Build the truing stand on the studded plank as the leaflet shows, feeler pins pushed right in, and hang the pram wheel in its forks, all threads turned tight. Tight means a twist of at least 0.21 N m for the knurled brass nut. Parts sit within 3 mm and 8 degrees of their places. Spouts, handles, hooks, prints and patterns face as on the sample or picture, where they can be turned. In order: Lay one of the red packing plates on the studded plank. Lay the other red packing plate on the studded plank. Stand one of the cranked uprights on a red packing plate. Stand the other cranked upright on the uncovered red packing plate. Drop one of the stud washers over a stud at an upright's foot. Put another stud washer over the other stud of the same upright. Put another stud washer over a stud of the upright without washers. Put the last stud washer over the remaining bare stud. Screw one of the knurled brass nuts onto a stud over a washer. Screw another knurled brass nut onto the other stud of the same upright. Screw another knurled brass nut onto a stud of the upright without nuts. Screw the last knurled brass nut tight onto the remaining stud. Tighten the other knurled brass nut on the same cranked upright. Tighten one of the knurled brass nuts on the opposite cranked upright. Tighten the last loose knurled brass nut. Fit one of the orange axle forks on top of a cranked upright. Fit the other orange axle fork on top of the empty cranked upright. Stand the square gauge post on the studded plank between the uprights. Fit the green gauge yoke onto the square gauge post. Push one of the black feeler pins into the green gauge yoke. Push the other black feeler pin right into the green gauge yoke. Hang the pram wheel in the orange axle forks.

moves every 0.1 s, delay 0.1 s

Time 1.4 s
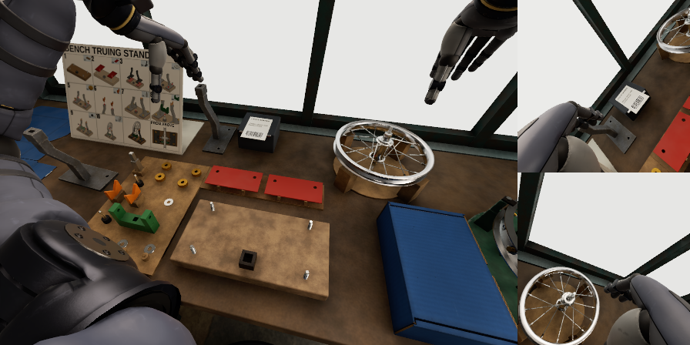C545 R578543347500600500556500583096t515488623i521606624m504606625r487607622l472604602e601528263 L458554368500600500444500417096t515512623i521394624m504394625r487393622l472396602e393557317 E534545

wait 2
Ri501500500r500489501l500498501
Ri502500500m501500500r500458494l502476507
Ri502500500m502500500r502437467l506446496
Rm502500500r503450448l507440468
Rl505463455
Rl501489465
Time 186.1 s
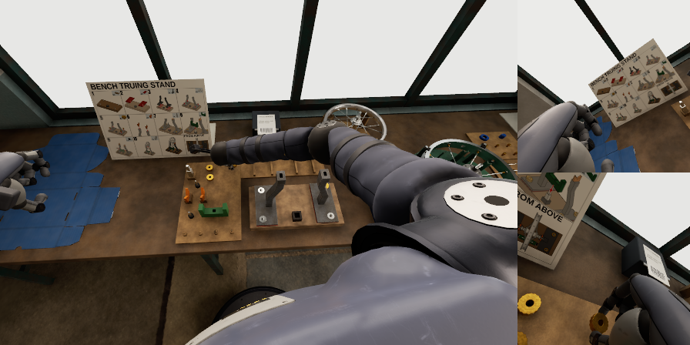C557 R477679379500600500521500598012t515527624i516564625m507544564r490541557l478541551e540595331 L397599306496598520520521404021t517478606i517428608m506457574r490460566l479461560e367552201 E473557

R500467500e511485509
R500478500
R500490500
hold
hold
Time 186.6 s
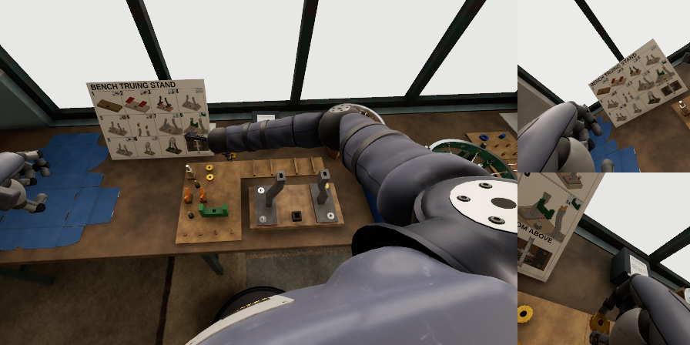C557 R477667379500600500521500598012t515527624i516564625m507545563r490542556l478542551e545588335 L397599306496598520520521404021t517478606i517428608m506457574r490460566l479461560e367552201 E473557

B500500499
B499500489
B497500472
B496500454
R503500501500501501500 L503499501 B495500444
R503500501 L503499502 B495500444
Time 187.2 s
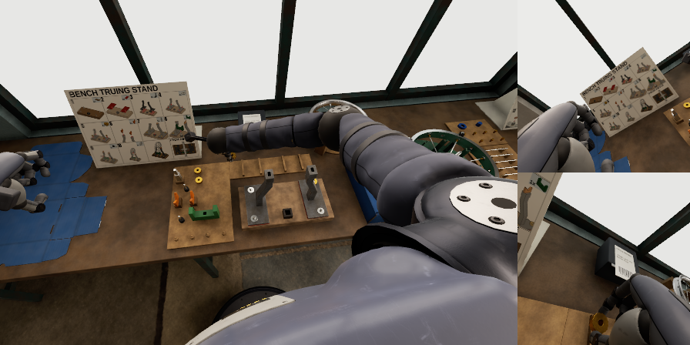C557 R477667379500600500521500598012t515527624i516564625m507545563r490542556l478542551e543588337 L397599306496598520520521404021t517478606i517428608m506457574r490460566l479461560e368552198 E473557

B496500454
Rt503511497r499501499 L499500499 B498500471
R497499498
L497501498
hold
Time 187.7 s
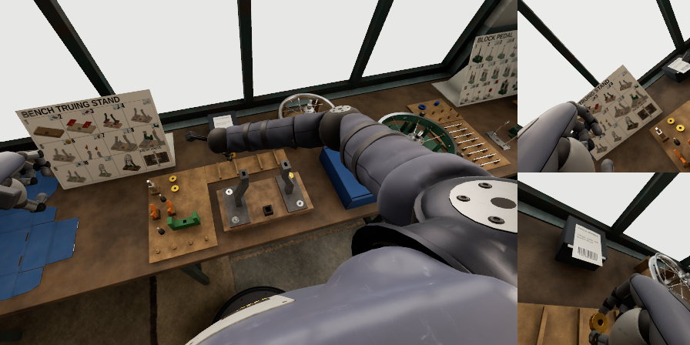C557 R477667379499600500521500598012t516527624i516564625m507545563r490543556l478542551e545588335 L397599306496598520520521404021t517478606i517428608m506457574r490460566l479461560e366552201 E473557

R500500500
hold
hold
hold
hold
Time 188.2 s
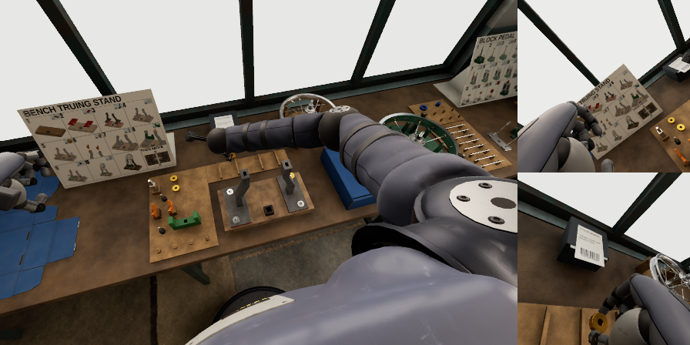C557 R477667379499600500521500598012t516527624i516564625m507545563r490543556l478542551e545588335 L397599306496598520520521404021t517478606i517428608m506457574r490460566l479461560e366552201 E473557

R500486500
R500471500500501500500
R501457501500502500500
R501450499500502500500e509478510
R503445498500503500500e510474511
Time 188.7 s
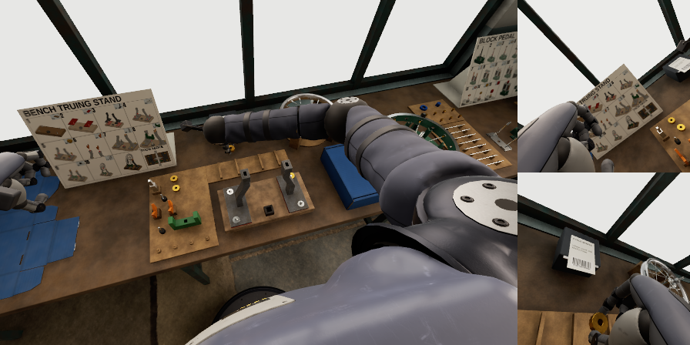C557 R477654379499600500523500597012t516527624i516564625m507545563r490543556l478542551e547585337 L397599306496598520520521404021t517478606i517428608m506457574r490460566l479461560e367552201 E473557

R506446496500503499500t500511498
R512449492500503499500
R518451488499503500500
R527458482499503500500e527482503
R534465477500504500500e532484500
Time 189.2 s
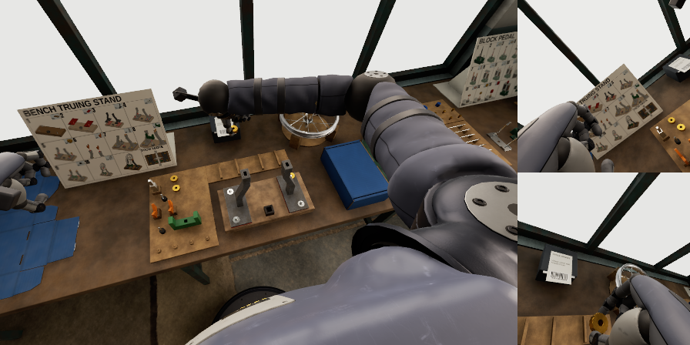C557 R483626375499600500528500596012t515527624i516564625m507545563r490543556l478542551e555573342 L397599306496598520520521404021t517478606i517428608m506457574r490460566l479461560e367552201 E473557

R539475473500504499500e535488497
R542483471499504499500
R544490469499504499500
R544495469499504500500
R545502469499504500500
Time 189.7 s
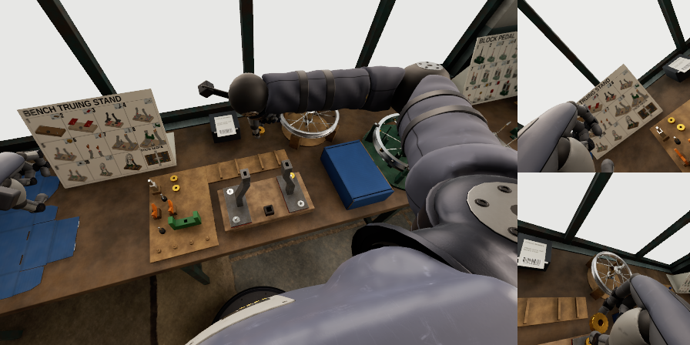C557 R504615360500600500535500594012t515527624i516564625m507545563r490543556l478542551e574567339 L397599306496598520520521404021t517478606i517428608m506457574r490460566l479461560e367552201 E473557

R545507469499504499500e539495483
R544513469499504499500
R541519470500504500500t502512497
R537528473500504500500
R532535477499504499500
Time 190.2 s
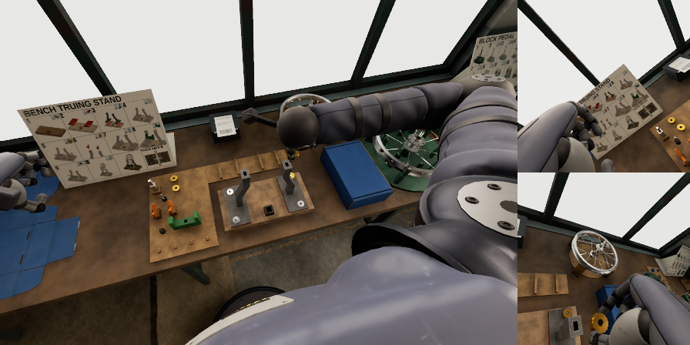C557 R527622344500600500541500591012t515527624i516564625m507545563r490543556l478542551e595566329 L397599306496598520520521404021t517478606i517428608m506457574r490460566l479461560e367552201 E473557

R525543482499504499500
R518549487500503500500
R511552493500503500500e498515496
R505553496500503500500
R501554499500503500500
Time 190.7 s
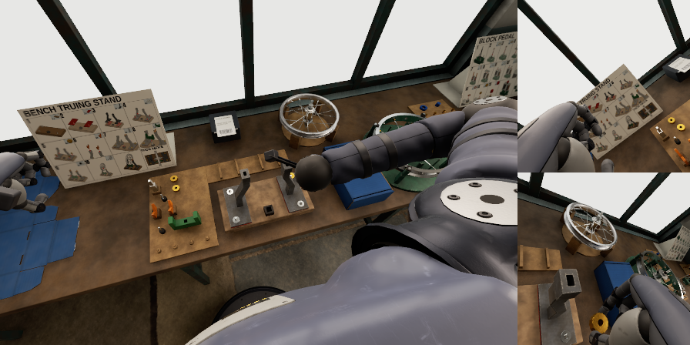C557 R537646337500600500547500588012t515527624i516564625m507545563r490543556l478542551e602572322 L397599306496598520520521404021t517478606i517428608m506457574r490460566l479461560e367552201 E473557

R500553499
R500545500500501500500
R500534500500501500500
R500518499
hold
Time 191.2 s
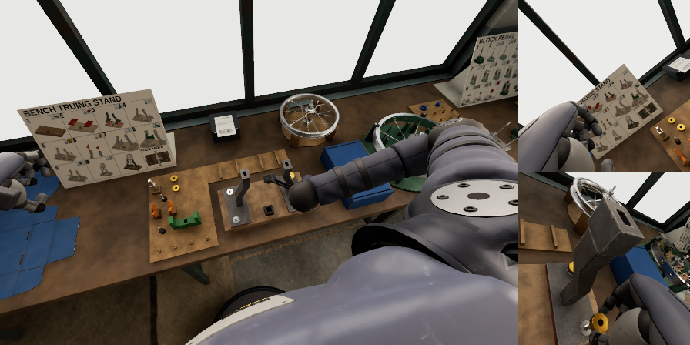C557 R537670336501600500550500587012t515527624i516564625m507545563r490543556l478542551e595584322 L397599306496598520520521404021t517478606i517428608m506457574r490460566l479461560e367552201 E473557

R500500500
hold
hold
R500501500e498498503
R501504501
R502505502
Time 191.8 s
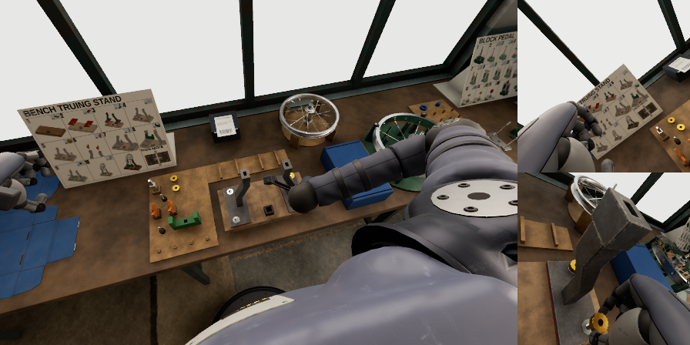C557 R537671336500600500550500587012t515527624i516564625m507545563r490543556l478542551e595584322 L397599306496598520520521404021t517478606i517428608m506457574r490460566l479461560e367552201 E473557

R502505501
R501504500
R500504500
R499505500
R499505500
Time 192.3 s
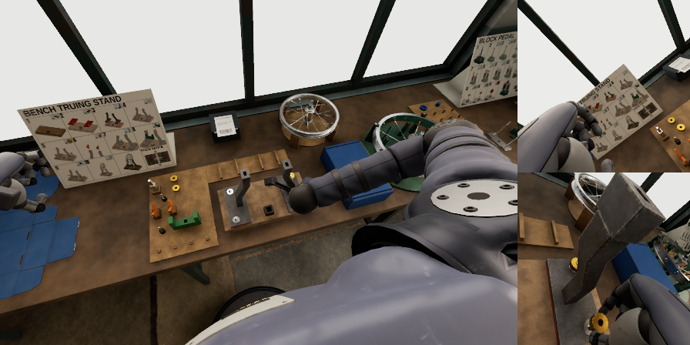C557 R538673337501600500550500587012t515527624i516564625m507545563r490543556l478542551e594585322 L397599306496598520520521404021t517478606i517428608m506457574r490460566l479461560e367552201 E473557

R500505500
R500505500
R500504499
hold
hold
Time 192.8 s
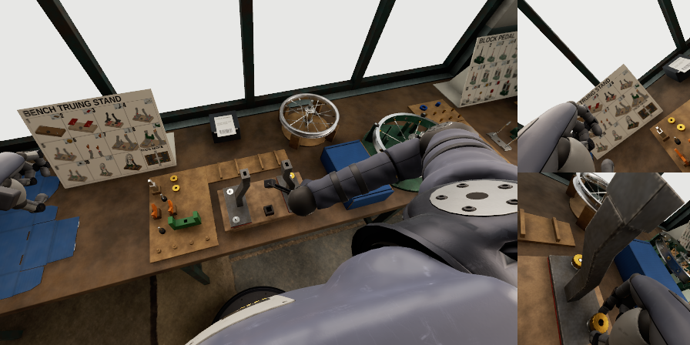C557 R538676337500600500550500587012t515528624i515565625m507545563r490543556l478542551e593586322 L397599306496598520520521404021t517478606i517428608m506457574r490460566l479461560e367552201 E473557

Rt502507498i501493498
Rt500501500i500499500
Rt500499500i500501500
Rt500497500i500502500
Rt500496500i500503500
Rt500494500i500506500m500500502r500499501l500499501
Ri500506500m500499506r500499502
Ri500504500m500498507r500500505l500499504
Rm499499507r500499504
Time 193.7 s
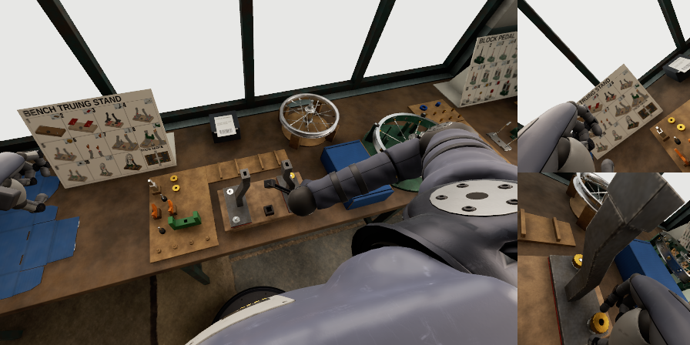C557 R538676337500600500550500587022t515521624i515572626m507544565r490542557l478541551e593586322 L397599306496598520520521404021t517478606i517428608m506457574r490460566l479461560e367552201 E473557

Rm499500505r500498507l501499506
Rr500499505
Rm500501502r500499504l501499504
Rr500500502
hold
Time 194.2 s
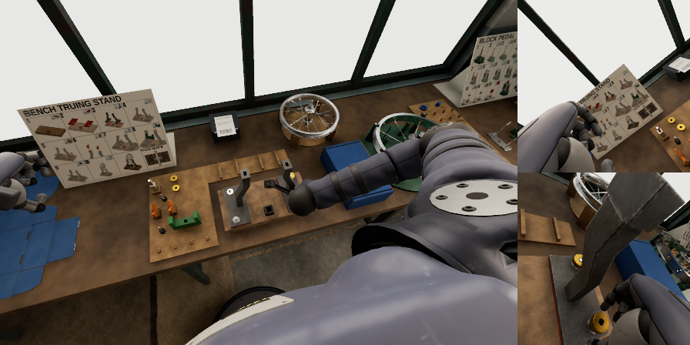C557 R538676337501600500550500587023t515520624i515574626m506543573r490540565l478539559e593586322 L397599306496598520520521404021t517478606i517428608m506457574r490460566l479461560e367552201 E473557

hold
R497499496
R496498491
R500498487
R506499485
R504500483i500497499
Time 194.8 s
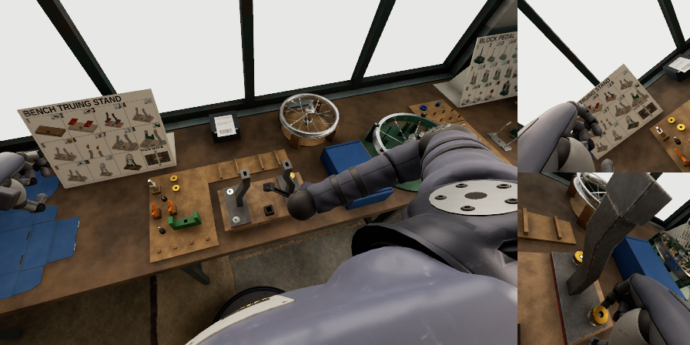C557 R538675333501600500550500587025t515520624i515577626m506544574r490540566l479539559e593587321 L397599306496598520520521404021t517478606i517428608m506457574r490460566l479461560e367552201 E473557

R498501483i500494499
R490500487i500494499
R485500491i501493499
R481500498e485507506
R481500506i502495500
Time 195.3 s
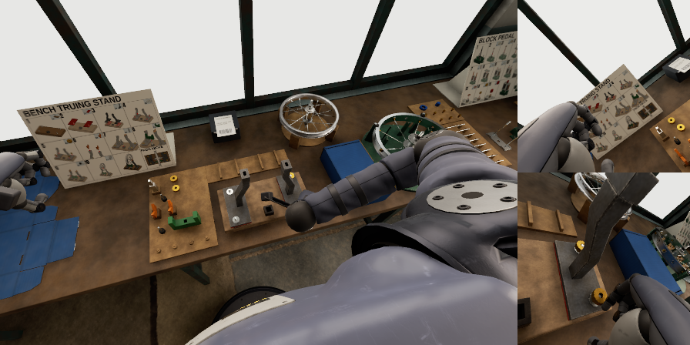C557 R535676326501600499550500587023t515520624i514573625m506544574r490540566l479539559e592590320 L397599306496598520520521404021t517478606i517428608m506457574r490460566l479461560e366552201 E473557

R485500514
R492500517
R501500516i500502501
R508500513i499503501
R513500508i499504500
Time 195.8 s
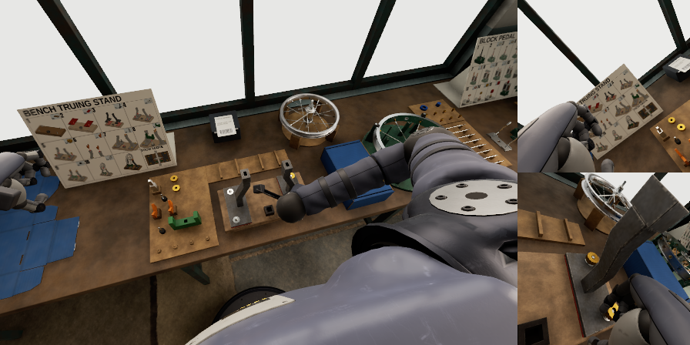C557 R531676333500600500550500587021t515520624i516568625m506544574r490540566l479539559e588591323 L397599306496598520520521404021t517478606i517428608m506457574r490460566l479461560e367552201 E473557

R517500503
R520501496i498507500
R518501487i498504500
R510501482i498500500
R501500482i499497500
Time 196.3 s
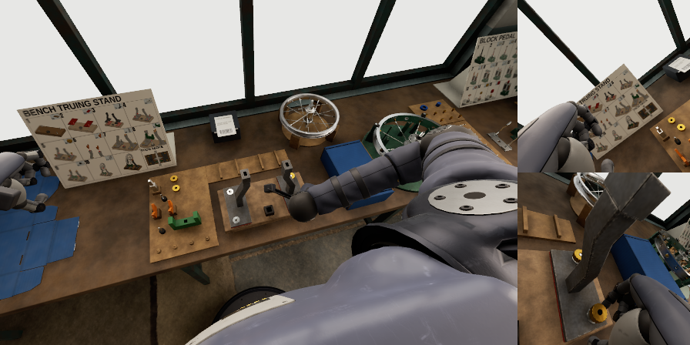C557 R538676332501600500550500587026t515520624i515577625m506544574r490540566l479539559e593587321 L397599306496598520520521404021t517478606i517428608m506457574r490460566l479461560e367552201 E473557

R492500485i500496500e493506502
R487500490i500496500
R483500497i501495500
R481499503i501494500
R482499512i501496500
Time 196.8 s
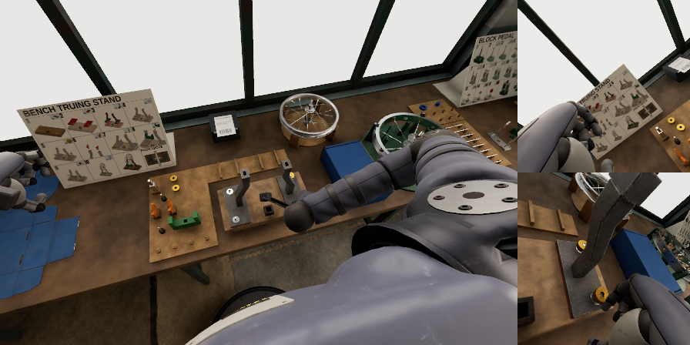C557 R534676327501600499550500586023t515520624i514572625m506544574r490540566l479539559e590591321 L397598306496598520520521404021t517478606i517428608m506457574r490460566l479461560e366552201 E473557

R489500517i501500500
R497501518i501503500
R506501516i500503500
R513500511i500504500
R516500505i500504500
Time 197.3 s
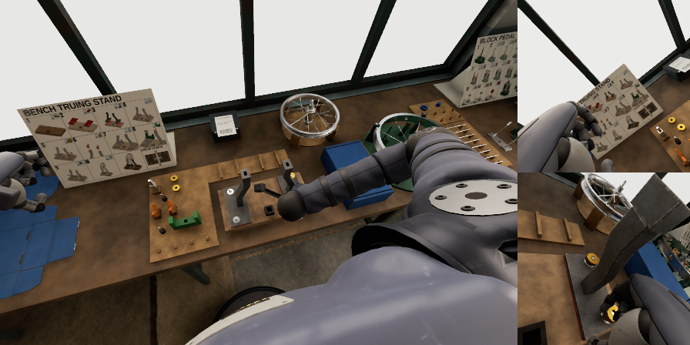C557 R532676334500600500550500587022t515520624i516570625m506544574r490540566l479539559e589590322 L397599306496598520520521404021t517478606i517428608m506457574r490460566l479461560e367552201 E473557

R518500498i499505501
R517500490i498504500e510493497
R512501485i498500500
R505501482i498497500
R496500483i499496500
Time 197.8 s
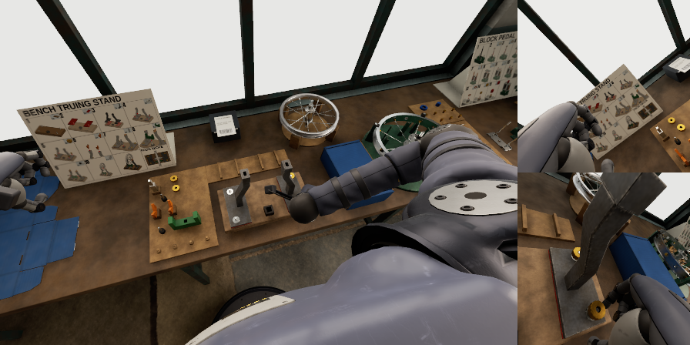C557 R538676331501600500550500587026t515520624i514578625m506544574r490540566l479539559e593587321 L397599306496598520520521404021t517478606i517428608m506457574r490460566l479461560e366552201 E473557

R489499487i500495500
R485500494i501495500
R482500500i501494499
R481500509i502494499
R485500515
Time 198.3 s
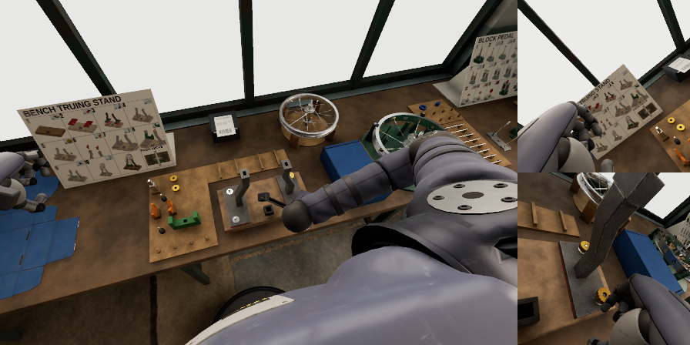C557 R533676327501600500550500587022t515520624i514571625m506544574r490540566l479539559e590591321 L397598306496598520520521404021t517478606i517428608m506457574r490460566l479461560e366552201 E473557

R494500518i501501501
R503501517i500503501
R510500513i499503500
R514500507i499505500e509490500
R517500501e510490499
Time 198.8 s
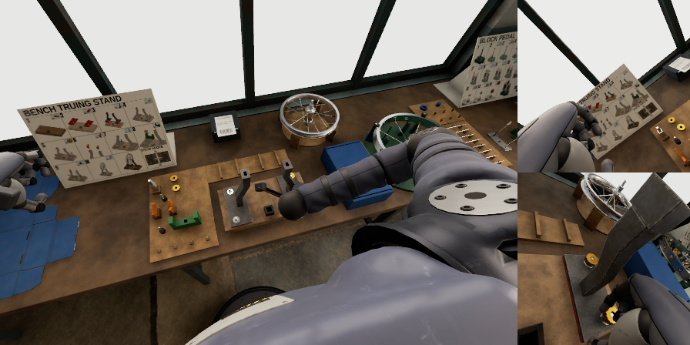C557 R532676334500600500549500587021t515520624i516569625m506544574r490540566l479539559e589590322 L397599306496598520520521404021t517478606i517428608m506457574r490460566l479461560e367552201 E473557

R519500494i498506501
R515501486
R509501482i499498500
R500500483
R492499486i500495499
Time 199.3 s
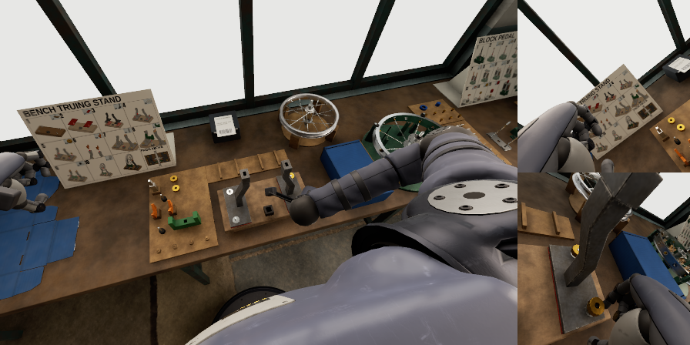C557 R538676330500600500550500587026t515520624i514578626m506544574r490540566l479539559e593588321 L397599306496598520520521404021t517478606i517428608m506457574r490460566l479461560e366552201 E473557

R486500491i500495499
R482500497i501494499
R481499505i501494500
R483500513i501497500
R491501517i501501501
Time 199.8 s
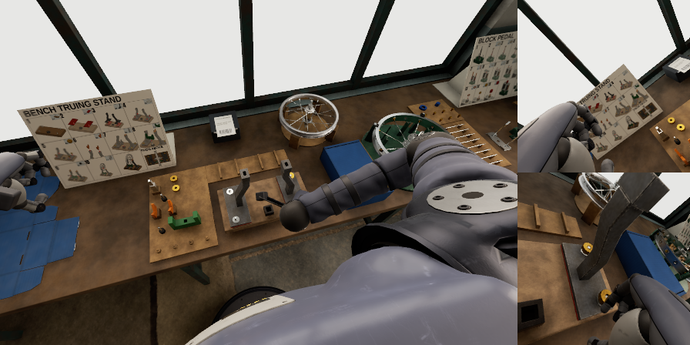C557 R532676328501600500550500587022t515520624i515569625m506544574r490540566l479539559e589592321 L397599306496598520520521404021t517478606i517428608m506457574r490460566l479461560e367552201 E473557

R499501518e498494505
R508500515i500503500
R513500510i499504500
R516500503
R519500497i498506501
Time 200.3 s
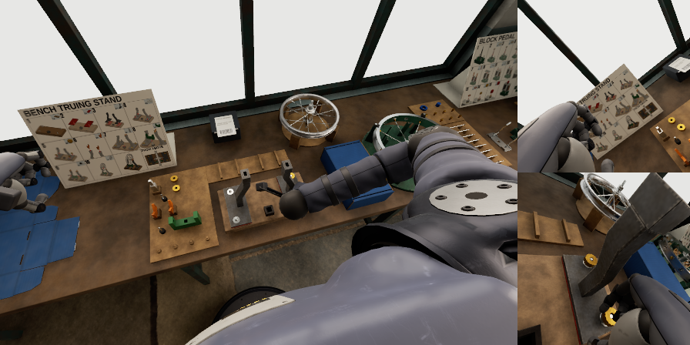C557 R533676335500600500549500587022t515520624i516570625m506544574r490540566l479539559e589590322 L397599306496598520520521404021t517478606i517428608m506457574r490460566l479461560e367552201 E473557

R517501489
R511501483
R502500482
R495500484i500496499
R488500489i500496499
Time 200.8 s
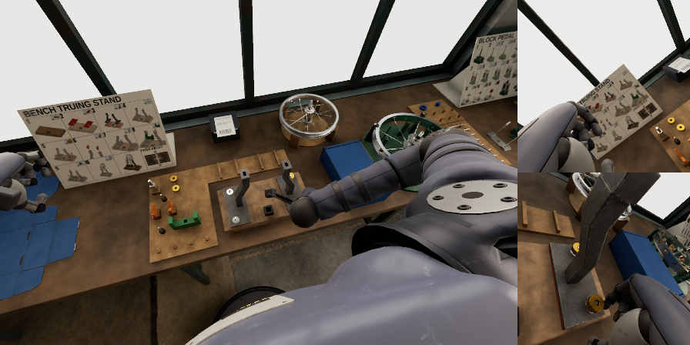C557 R538676329500600500550500587026t515520624i514578626m506544574r490540566l479539559e593589320 L397599306496598520520521404021t517478606i517428608m506457574r490460566l479461560e366552201 E473557

R483500495i501494499e486508505
R481499502i502493500
R481499510
R488500516
R496501518
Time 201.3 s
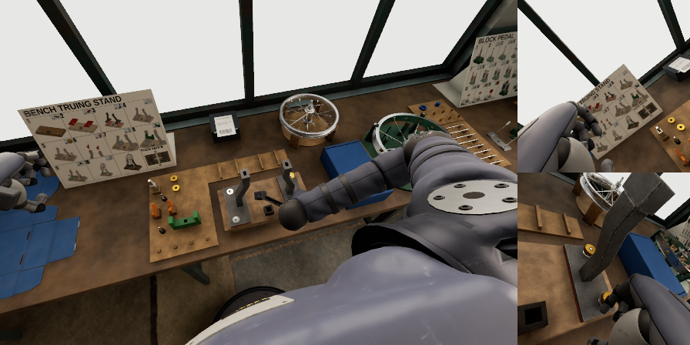C557 R531676329500600500550500587022t515520624i515570625m506544574r490540566l479539559e588592322 L397599306496598520520521404021t517478606i517428608m506457574r490460566l479461560e367552201 E473557

R505500516i500502500
R511500513i499504500
R515500506i499504500
R518500501i499506501
R517500502i498506501
